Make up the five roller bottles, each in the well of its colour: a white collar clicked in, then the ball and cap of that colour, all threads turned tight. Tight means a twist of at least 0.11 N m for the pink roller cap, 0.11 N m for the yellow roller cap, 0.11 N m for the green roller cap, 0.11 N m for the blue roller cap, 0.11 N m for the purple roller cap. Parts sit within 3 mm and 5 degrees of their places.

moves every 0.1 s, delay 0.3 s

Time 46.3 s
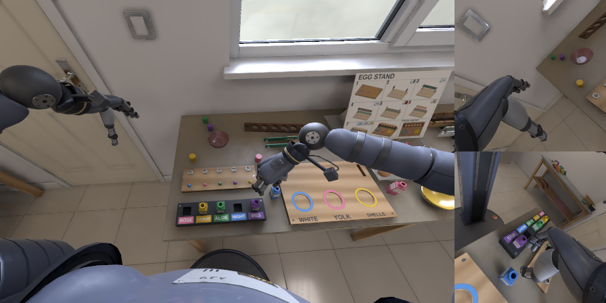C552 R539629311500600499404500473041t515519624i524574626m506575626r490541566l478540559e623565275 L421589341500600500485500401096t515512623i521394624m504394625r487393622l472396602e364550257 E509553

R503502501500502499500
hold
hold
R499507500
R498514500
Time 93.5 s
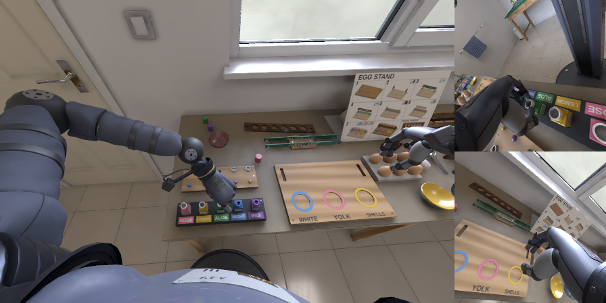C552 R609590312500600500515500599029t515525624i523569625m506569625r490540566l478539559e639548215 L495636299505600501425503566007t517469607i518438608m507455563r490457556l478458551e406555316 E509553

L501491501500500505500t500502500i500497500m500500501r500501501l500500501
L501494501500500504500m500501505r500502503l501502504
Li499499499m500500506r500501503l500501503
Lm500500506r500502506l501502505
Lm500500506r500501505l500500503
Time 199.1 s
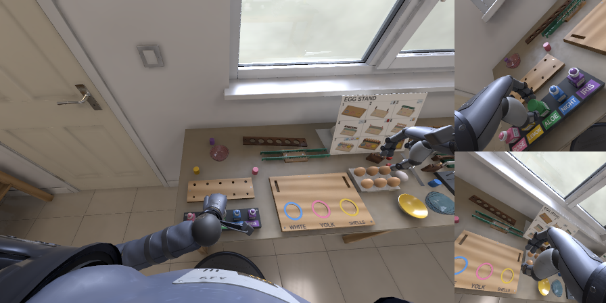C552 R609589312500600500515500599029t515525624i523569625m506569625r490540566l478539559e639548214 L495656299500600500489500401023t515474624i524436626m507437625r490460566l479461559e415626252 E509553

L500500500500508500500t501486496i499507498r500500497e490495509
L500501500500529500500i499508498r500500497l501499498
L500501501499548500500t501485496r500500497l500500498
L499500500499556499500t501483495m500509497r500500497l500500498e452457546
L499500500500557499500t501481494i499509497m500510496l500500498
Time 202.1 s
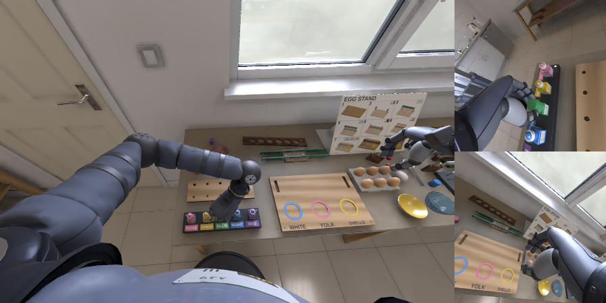C552 R609590312500600500515500599029t515525624i523569625m506569625r490540566l478539559e639548214 L494657299500600499576500565020t515471624i523435625m506437625r490457556l478458551e442587317 E509553

L500499500500455500500t500505500i500494500m500494500r500501502l500501501
L499499500500445500500t500504500i500497500r500501504l500502504
L498500500500443500500l501503504
L499500500500443500500r500501507l501501505e452505482
L500500500500443500500r500501505
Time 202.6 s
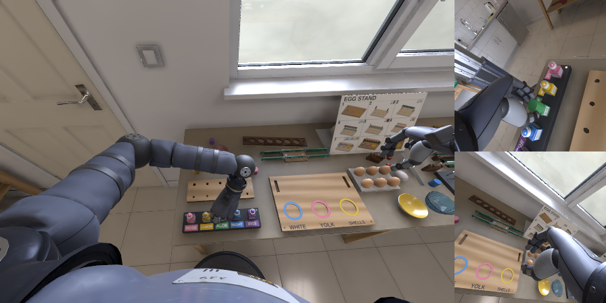C552 R609589312500600500515500599029t515525624i523569625m506569625r490540566l478539559e638548214 L495656299500600500539500592030t515476625i523430625m506431626r490458557l478459551e430589315 E509553

L500500500500443500500r500501504l500500503
L500501500500443499500r500500502
L500500500500445499500r500500502l500500502e459499472
L500500499500447499500e466506467
L500500499500449499500e473515462
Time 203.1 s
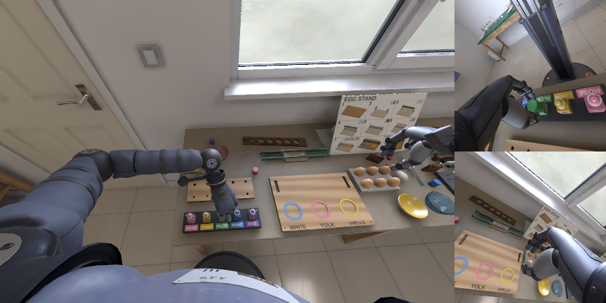C552 R609590312500600500515500599029t515525624i523569625m506569625r490540566l478539559e639548214 L494656299499600500438499578033t515477625i523429625m506429626r490460564l478460557e405592302 E509553

L500500499501451500500l501501501
L501500499501452500500
L501500500501450500500
L501500500501448500500
L500500501501445500500
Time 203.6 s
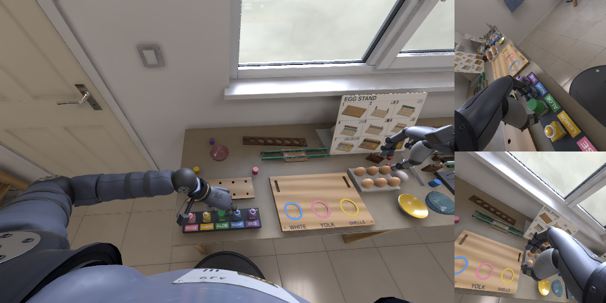C552 R609589312500600500515500599029t515525624i523569625m506569625r490540566l478539559e639548214 L494656299499600499400499493033t515477625i523429625m506429626r490460566l479461559e393599284 E509553

L500500501501443500500
L500501500501442501500
L500501499501449501500
L500500499501471501500
L500500500500490501500
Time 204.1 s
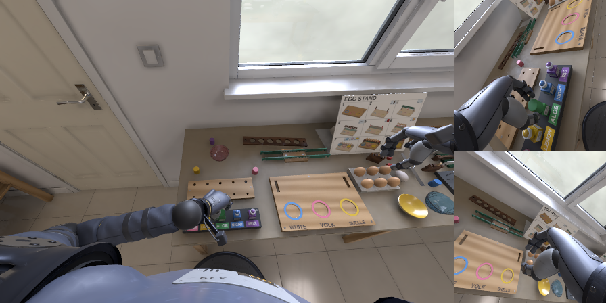C552 R610589312500600500515500599029t515525624i523569625m506569625r490540566l478539559e639548215 L495656299501600499453500412033t515477625i523429625m506429626r490460566l479461560e407621258 E509553

hold
hold
Lt500494500i500505500m500506500
hold
Lm500506500
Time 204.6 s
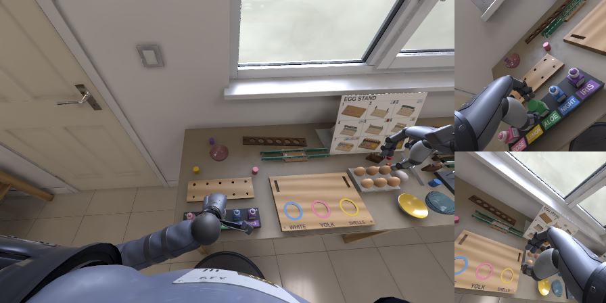C552 R609589312500600500515500599029t515525624i523569625m506569625r490540566l478539559e639548214 L495657299500600499489500401033t515477625i523429625m506429626r490460566l479461560e415626252 E509553

Lt500495500i500505500m500506500
Lt500500499i500505500m500506500
Lt500497499i500501500m500502499
Lt501484495i499505498m500506496r500500498l500499498
Lt503472490i499509496m500510494r500500497l500500497
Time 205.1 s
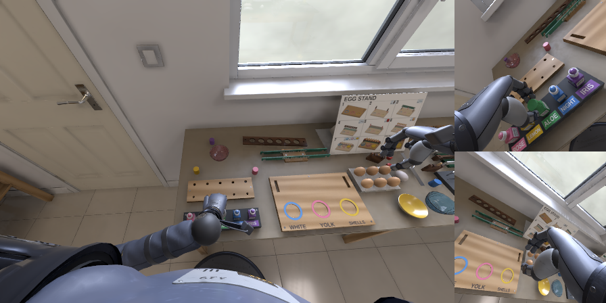C552 R609589312500600500515500599029t515525624i523569625m506569625r490540566l478539559e639548214 L495656299500600500489500401022t515473625i524435626m506436626r490460566l479461560e415626252 E509553

L500500500500508500500t503468487i498514495m500514493
L500500500500529500500t503470488r500500497l501500497e468481522
L500500500500548500500t503471489i498515495r500500497
L499500500500556499500l501499498
L499500500500557499500r500500497l500500498
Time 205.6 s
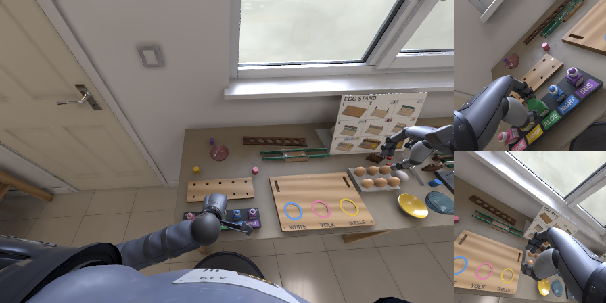C552 R609589312500600500515500599029t515525624i523569625m506569625r490540566l478539559e638548215 L495657299500600500478500402019t516470624i524435625m506437625r490460563l479461557e409623256 E509553

L500500500500555499500
L500500500499553499500r500500497l500500498
L500500500499550499500
L500500500499548499500
L499500500500549500500r499499499l500499499
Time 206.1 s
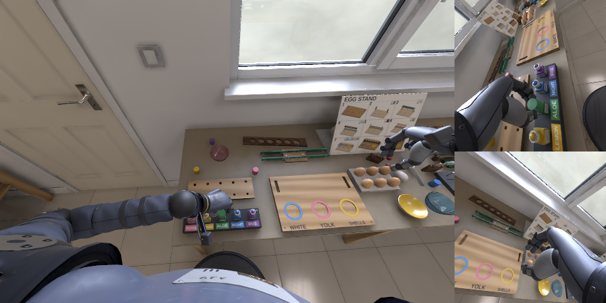C552 R610590312500600500515500599029t515525624i523569625m506569625r490540566l478539559e639548214 L495657298499600500405499468018t516470624i525435625m507437625r491460559l479461554e393601281 E509553

L500500500500549500500
L500500500499551500500
L500500500499554500500i497515495r500499499l500499499
L500500500500556500500
L500500500500557500500
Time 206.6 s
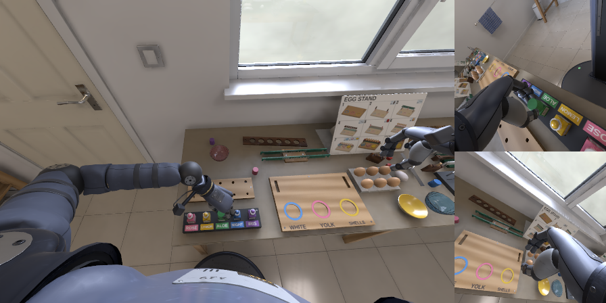C552 R609590312500600500515500599029t515525624i523569625m506569625r490540566l478539559e639548214 L495657299500600501417499556018t516470624i525435625m507437625r490459557l479460552e403592301 E509553

L500500500500557500500t501471489r500499499
L500500499500557500500
L500500499500557500500
L500500500500557500500e543490513
L499500501500548500500
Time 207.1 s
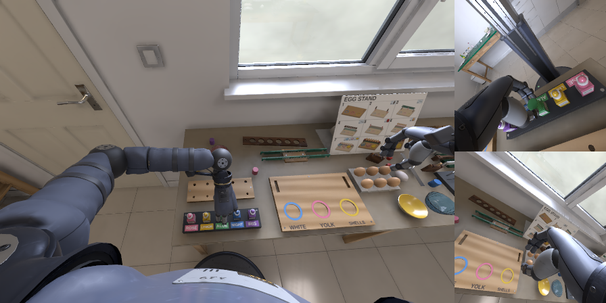C552 R609590312500600500515500599029t515525624i523569625m506569625r490540566l478539559e639548214 L494657299500600500509500600018t516470624i525435625m507437625r490458556l478459551e428591313 E509553

L499500501500526501500
Lt493472488m499511495r499499500l500499500
hold
Lt490472488i498517494
Lt494483494i499510497m500506497
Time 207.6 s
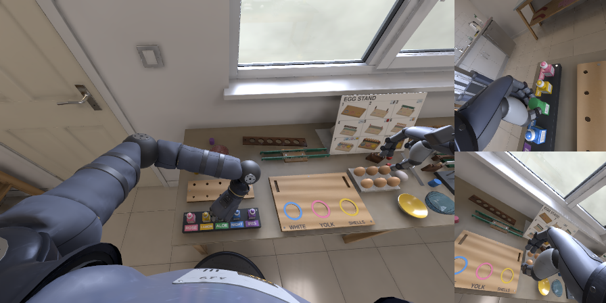C552 R609590312500600500515500599029t515525624i523569625m506569625r490540566l478539559e638548215 L494657299500600499576501565017t524469624i524434625m506440624r490458556l478459551e442588318 E509553

L499499500t500497500i500502500m501501500
L499498500t501501500i500499500m501499500
L499498500t501502500i500497500m501497500e500494503
L500495500t500503500i500496500m500496500e502488506
L500486500500499499500t498506500i500494500m500491500r501501501l500501501e500485507
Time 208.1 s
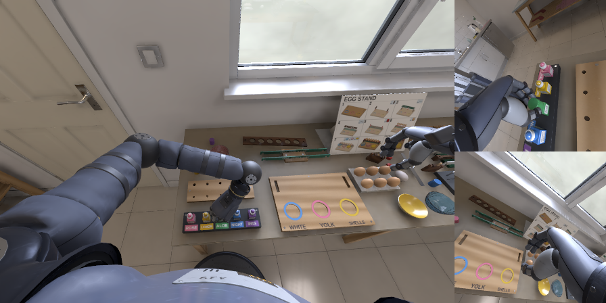C552 R609589312500600500515500599029t515525624i523569625m506569625r490540566l478539559e638548214 L494657299500600499576501565019t524470624i524433626m505440625r489457556l478458551e442587318 E509553

L499479505500493500500t494509500i500493500m500488500r500500502l500501502e493485506
L497479519500481500500t493507500i500496500r500502506l501502505e483487504
L495485533500470500500t494504500m501495501r500501504l501501503e476491502
L493493543500463500500t496501500l501503504e474495499
L493499546500460500500r500500502l501502503e475498497
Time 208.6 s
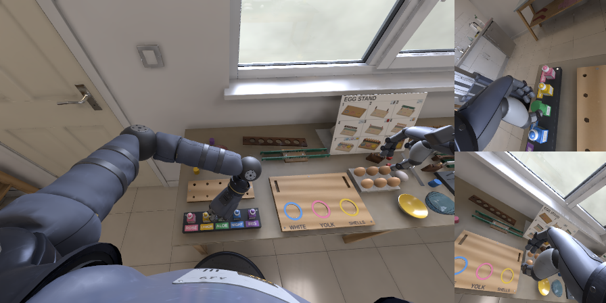C552 R609590312500600500515500599029t515525624i523569625m506569625r490540566l478539559e638548215 L494650301500600500570500571036t521478624i524426626m506429625r490458558l478459552e439580321 E509553

L493501544500459500500e477499496
L494500541500459500500t499500500r500500502e478504493
L494500539500459500500r500500502l500500501
L494501538500459500500r500500502
L494500537501459500500r500500502l500499501
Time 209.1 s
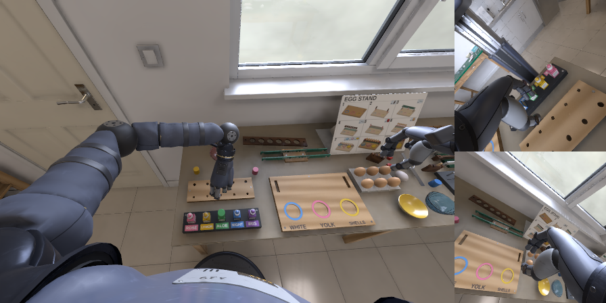C553 R609589312500600500515500599029t515525624i523569625m506569625r490540566l478539559e639548214 L491647324500600500505500600040t516480624i524425626m507426626r490459563l479462558e427579319 E509553

L494500536501459500500l500499501
L495500535501460500500e482499494
L495500535501460500500e483497494
L495500535501459500500e483498493
L495500535500459500500e485499493
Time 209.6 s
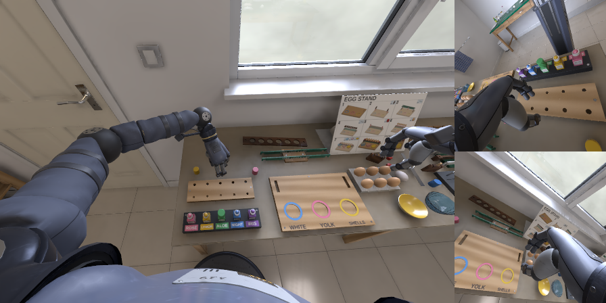C552 R609589312500600500515500599029t515525624i523569625m506569625r490540566l478539559e639548214 L487647344500600499432500574040t515481624i524425626m507426626r490459565l479461559e417581315 E509553

L495501535500459500500e487498495
L495501535501459500500
L496500536501460500500
L496501536501460500500
L496504537501459501500
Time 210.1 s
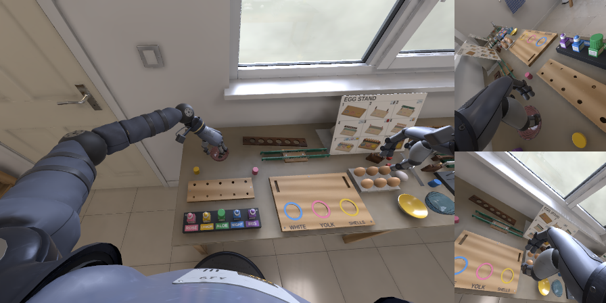C552 R609589312500600500515500599029t515525624i523569625m506569625r490540566l478539559e639548214 L484647364500600499400500504040t515481624i524425626m507426626r490459566l478461559e410579312 E509553

L496508538501459501500e510492508
L496513539501459501500e518496510
L496520539501460501500e527505510
L497529536501461500500e535514508
L497532531501466501500
